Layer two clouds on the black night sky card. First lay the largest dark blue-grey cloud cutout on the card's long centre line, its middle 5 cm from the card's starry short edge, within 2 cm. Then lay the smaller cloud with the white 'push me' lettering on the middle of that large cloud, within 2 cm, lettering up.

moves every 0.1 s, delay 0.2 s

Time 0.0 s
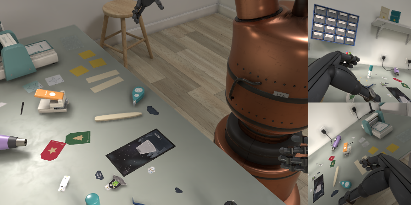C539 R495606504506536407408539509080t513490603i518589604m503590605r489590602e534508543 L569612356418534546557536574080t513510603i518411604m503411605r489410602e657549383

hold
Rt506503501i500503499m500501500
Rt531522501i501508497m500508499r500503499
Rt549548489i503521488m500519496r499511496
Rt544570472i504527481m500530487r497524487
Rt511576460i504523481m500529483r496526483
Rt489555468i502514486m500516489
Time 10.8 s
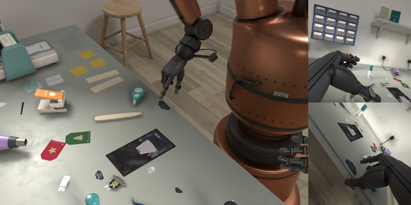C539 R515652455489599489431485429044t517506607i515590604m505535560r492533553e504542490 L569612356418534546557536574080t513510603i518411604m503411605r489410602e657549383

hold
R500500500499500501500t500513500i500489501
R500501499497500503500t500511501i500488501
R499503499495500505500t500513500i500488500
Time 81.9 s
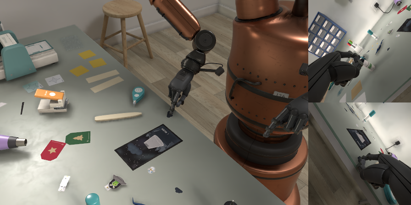C539 R520660446489599487435483426000t528566580i525589603m505534554r492531549e496572514 L573621374473594481578533553000t528434580i524408602m504466554r492469549e596518426

R501500502i499493502
R501500501
R501499501i499494501
R501498501i499495501
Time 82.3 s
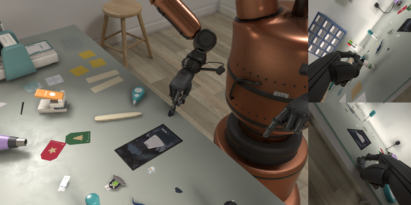C539 R521660447489599487435483426000t528566580i524586604m505534554r492531549e496571514 L573621374473594481578533553000t528434580i524408602m504466554r492469549e596518426

R501495500
R500490500
R500486500i500506499e500487502
R500485500i501509498e500486503
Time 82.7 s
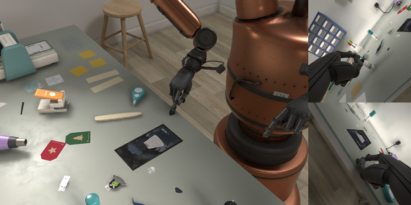C539 R521657447490599488435484425000t528566580i523582605m505534554r492531549e496568513 L573621374473594481578533553000t528434580i524408602m504466554r492469549e596518426

R500488500i501509498e501490501
R501494500i501505498
hold
hold
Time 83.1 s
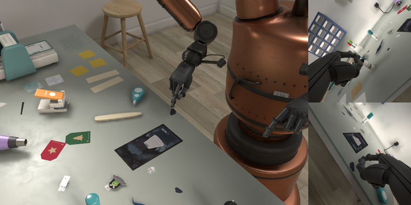C539 R521653447490599488435485425000t528566580i524591603m505534554r492531549e497564514 L573621374473594481578533553000t528434580i524408602m504466554r492469549e596518426

Ri500501500
Rt500498501i499501500
Rt499486514i496500501m500500501r500500501
Rt495464524i493498501m500501504r500501502
Rt489442524i492497502m501501505r500502505
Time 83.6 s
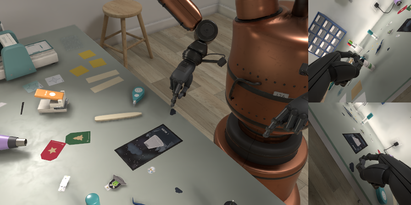C539 R521653447490599488435485425000t528560587i522593602m505534554r492531549e497564514 L573621374473594481578533553000t528434580i524408602m504466554r492469549e596518426

Rt488438512i493497501m501502506r500502505
Rt489454502i495498501m500502505r500502504
Rt493475496
hold
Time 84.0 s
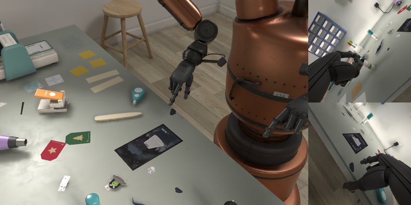C539 R521653447490599488435485425050t516500606i514590604m505535560r492533554e497564514 L573621374473594481578533553000t528434580i524408602m504466554r492469549e596518426

Rt499496499
R500500500499500501500t500513501i500488502
R500500500498500502500t500516501
R499502499495500505500i500487501
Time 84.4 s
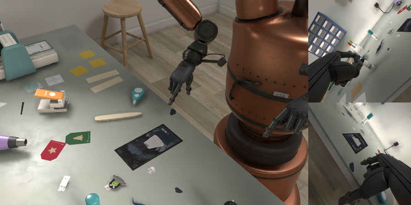C539 R521653447489599488435484426056t513492604i513587605m505536562r492534555e496564514 L573621374473594481578533553000t528434580i524408602m504466554r492469549e596518426

R499505497491500508500t500510500i500489500
R499507496488500510500t500506500i500490500
R499507496486499511500t500505500i500499500e503536509
R499507496485499512500t501516498i501489499m500500499r500500499
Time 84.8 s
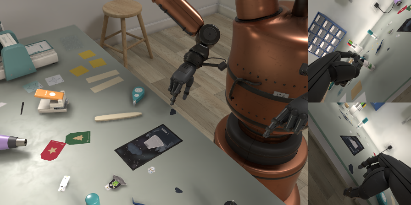C539 R520654445479595476438468428032t513509605i513570606m505536562r492534555e497574515 L573621374473594481578533553000t528434580i524408602m504466554r492469549e596518426

R500507496485500512500t500503500i500495500m501500500r499500500
R499508496485500513500t501516497i501481497m500500498r500500499
R499508496486500513500t499494501i499502500m500500501r500500501
R499509496486500512500i499505500
